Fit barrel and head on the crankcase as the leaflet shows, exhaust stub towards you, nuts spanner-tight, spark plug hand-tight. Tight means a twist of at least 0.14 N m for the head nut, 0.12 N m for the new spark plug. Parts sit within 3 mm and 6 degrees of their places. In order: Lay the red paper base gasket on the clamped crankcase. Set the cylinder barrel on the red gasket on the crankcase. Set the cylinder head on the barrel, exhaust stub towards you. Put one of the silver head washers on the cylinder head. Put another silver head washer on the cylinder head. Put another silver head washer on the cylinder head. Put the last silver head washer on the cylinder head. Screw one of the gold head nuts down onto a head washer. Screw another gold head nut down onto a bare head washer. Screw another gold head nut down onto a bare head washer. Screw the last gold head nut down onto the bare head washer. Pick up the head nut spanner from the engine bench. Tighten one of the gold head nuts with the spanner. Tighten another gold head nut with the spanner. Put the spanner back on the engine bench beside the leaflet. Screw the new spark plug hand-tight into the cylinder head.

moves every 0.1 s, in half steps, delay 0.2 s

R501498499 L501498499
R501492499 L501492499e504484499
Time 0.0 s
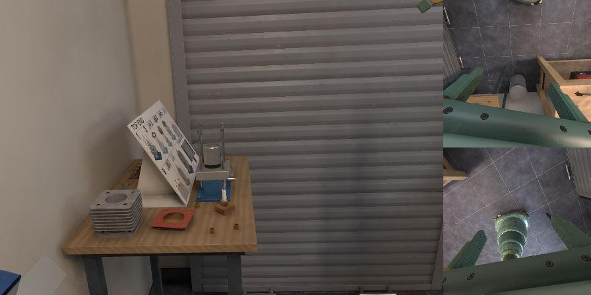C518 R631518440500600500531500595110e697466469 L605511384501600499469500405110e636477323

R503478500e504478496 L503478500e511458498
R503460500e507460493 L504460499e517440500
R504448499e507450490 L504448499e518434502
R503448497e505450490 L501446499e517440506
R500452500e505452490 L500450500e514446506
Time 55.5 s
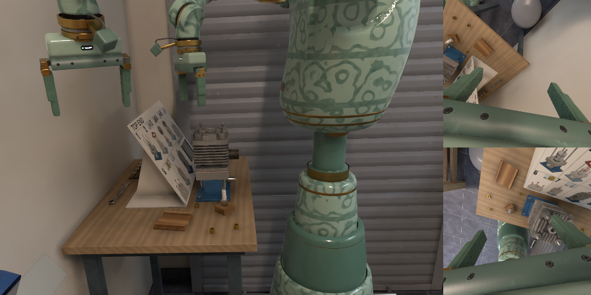C518 R479535475501600499450501587110e495452541 L442524398488597523414501450110e521471376

B513479580
B512480577
B512482573
B511483567
B510484562
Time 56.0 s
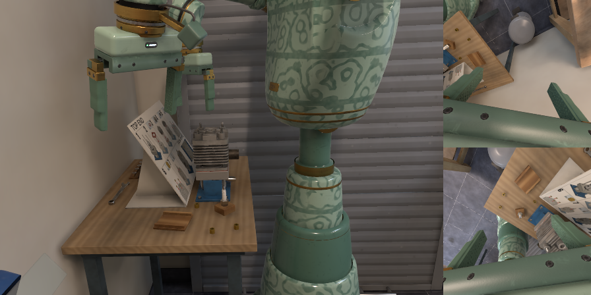C518 R481535457501600499427501568110e477452524 L470523372482597518433501426110e551471375

B508485557
B507487550
B507489542
B506491535
B504493527
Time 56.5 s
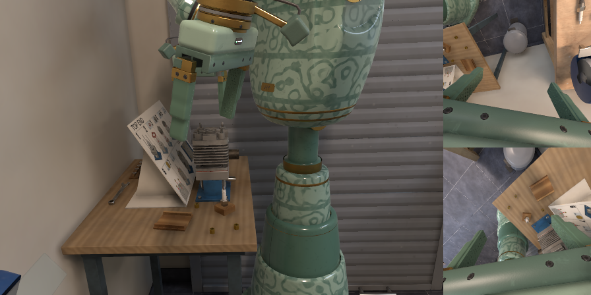C518 R487535444501600500413501550110e467452509 L495523359478597513451501413110e573471380

B502495518
B501497509
hold
hold
hold
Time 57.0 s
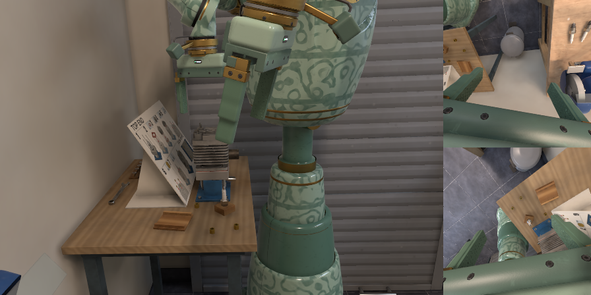C518 R490535440501600500409501542110e464452502 L506523356477597511459501409110e582471384

hold
hold
hold
E493500
E473501
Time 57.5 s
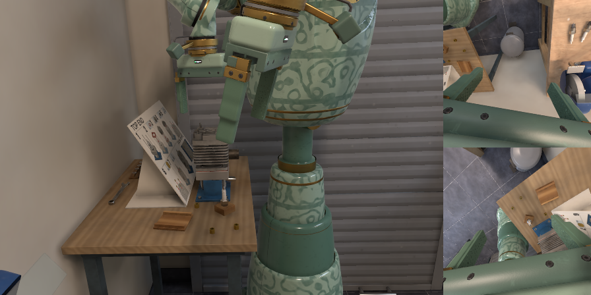C518 R490535440501600500409501542110e464452502 L505523356477597511459501409110e582471384

E443501
E411501
E381501
E361501
E350501
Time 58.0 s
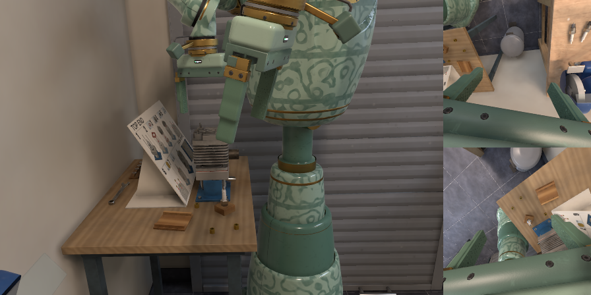C518 R490535440501600500409501542110e464452502 L505523356477597511459501409110e582471384

E350501
E361501
E383501
E413500
E448500
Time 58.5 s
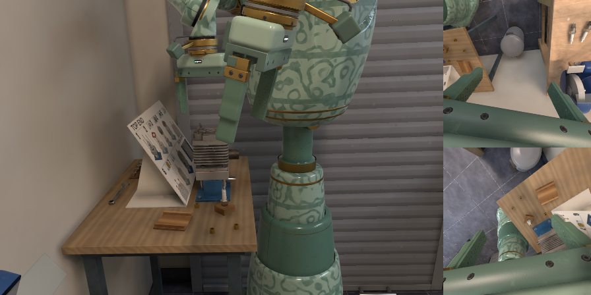C518 R490535440501600500409501542110e464452502 L505523356477597511459501409110e582471384

hold
hold
hold
hold
hold
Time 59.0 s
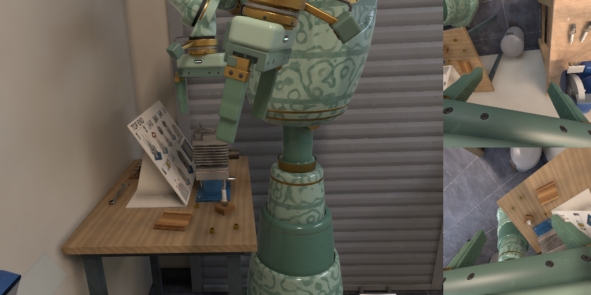C518 R490535440501600500409501542110e464452502 L505523356477597511459501409110e582471384

hold
R489500513500512500497
R476502529500524500490
R460502547500540500500
R445502561500554500491
R434504574500566500500
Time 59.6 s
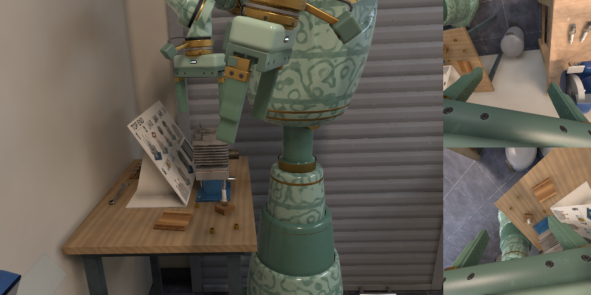C518 R486535444501600500415501553100e462452505 L505523355477597511459501409110e582471384

R430506582500572500492
R425506585500576500500
R425504587502576500491
R425504587502576500500
R427506585502576500491
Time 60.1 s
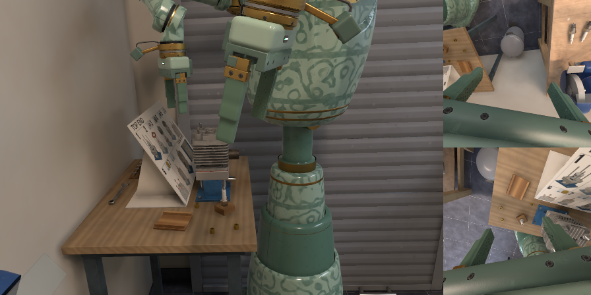C518 R468537464500600499464501593074e448450524 L505523356477597511459501409110e582471384

R427506585502576500500
R425506587502576500491
R425504587500576500500
R427504587500576502492
R425506585502576501500
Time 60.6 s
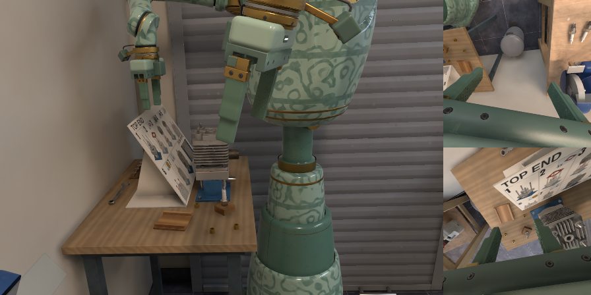C518 R447538487501600499534500594056e441451550 L505523356477597511459501409110e582471384

R426506583502576500491
R427504585500576500500
R427504587500576500492
R427508587500574500500
R433516585500568502496
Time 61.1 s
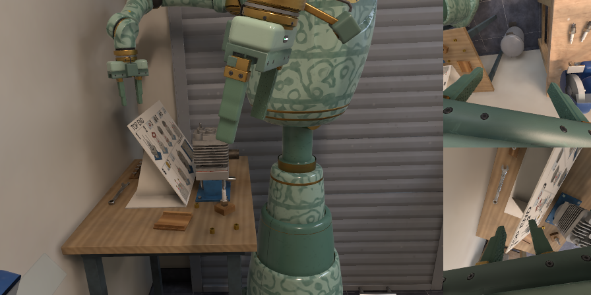C518 R427540510500600500588500548031e441454573 L505523356477597511459501409110e582471384

R449536583502554501500
R466556579502536500500
R485572572500518500500
R497582569
R502584565
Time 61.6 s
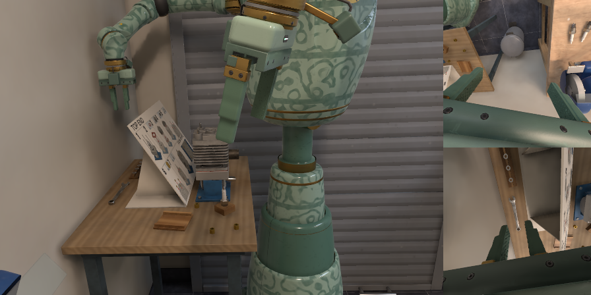C518 R413550532501600500600499500027e444460587 L505523356477597511459501409110e582471384

R504584563
R505580561
R504574555
R503558545
R502538531
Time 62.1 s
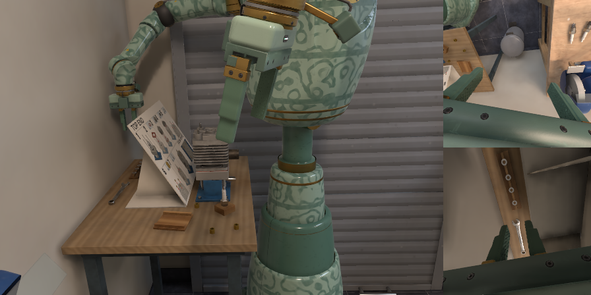C518 R414572549501600500600499499027e447469592 L505523356477597511459501409110e582471384

R500520516
R501506504
hold
hold
hold
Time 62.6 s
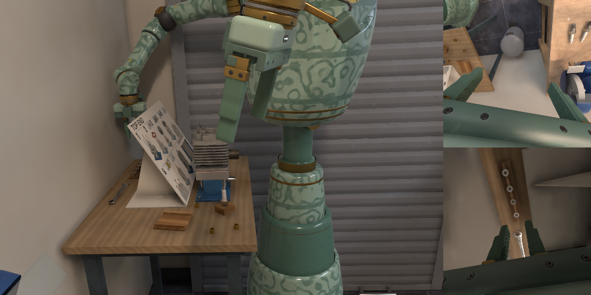C518 R414580555500600500600500499027e448473593 L505523356477597511459501409110e582471384

hold
hold
hold
R501498498
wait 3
R499516519500500502500
R495534538501500504500
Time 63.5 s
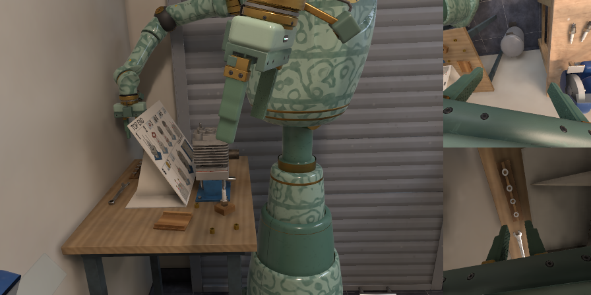C518 R414580554500600500600500499027e448473593 L505523356477597511459501409110e582471384

R493548555500498506500
R493556562500498506500
R494560567500498506500
R494560566500498508500
R493554555
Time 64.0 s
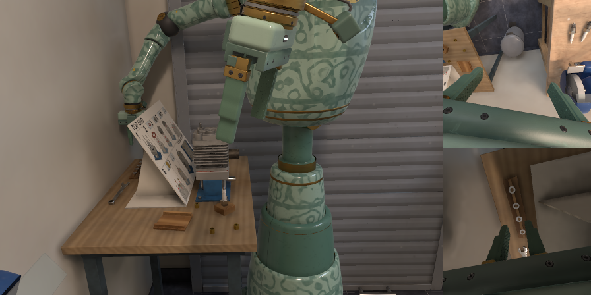C518 R412591566497600500600503500027e450478594 L505523356477597511459501409110e582471384

R496550542501500504500
R498546523501500504500
R500540508
R500524502
hold
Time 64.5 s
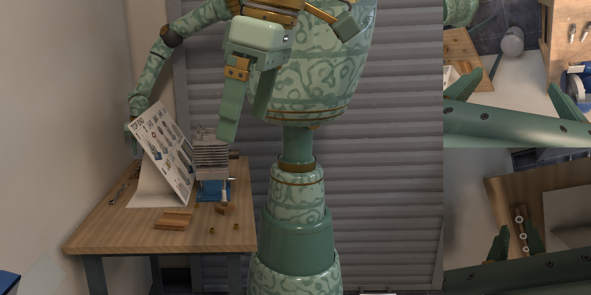C518 R411605578492600500600508500027e452489592 L505523356477597511459501409110e582471384

hold
hold
R502514500
R504528499498502500500
R504528499
R500520500500502500500
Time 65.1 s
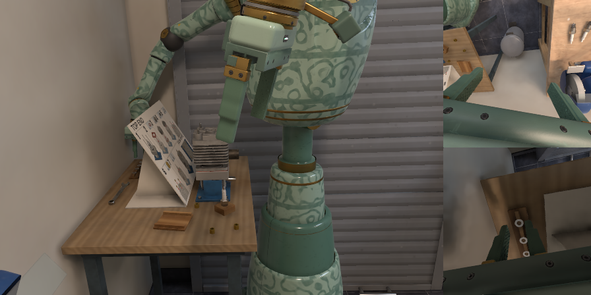C518 R411609578492600500600508501027e453493590 L505523356477597511459501409110e582471384

hold
R502502500
hold
hold
hold
